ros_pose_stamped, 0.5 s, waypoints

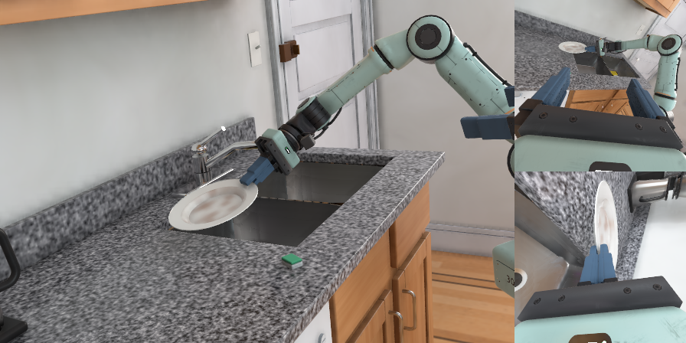R 499 -421 310, 82 28 -50, 47 17 87, 4. L 257 91 511, 33 -93 -16, -91 -36 22, 94. Camera 759 786 702, -22 -93 -29, -96 26 -11
right_pose: {position: {x: 0.4992, y: -0.4205, z: 0.3102}, orientation: {x: 0.499, y: 0.707, z: 0.408, w: 0.292}}
right_gripper: {position: 0.0038}
left_pose: {position: {x: 0.2568, y: 0.0915, z: 0.5114}, orientation: {x: 0.666, y: -0.369, z: 0.485, w: 0.430}}
left_gripper: {position: 0.0940}

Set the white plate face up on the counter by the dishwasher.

right_pose: {position: {x: 0.5847, y: -0.3222, z: 0.2943}, orientation: {x: 0.568, y: 0.633, z: 0.392, w: 0.351}}
right_gripper: {position: 0.0000}
left_pose: {position: {x: 0.2566, y: 0.0917, z: 0.5115}, orientation: {x: 0.666, y: -0.369, z: 0.485, w: 0.430}}
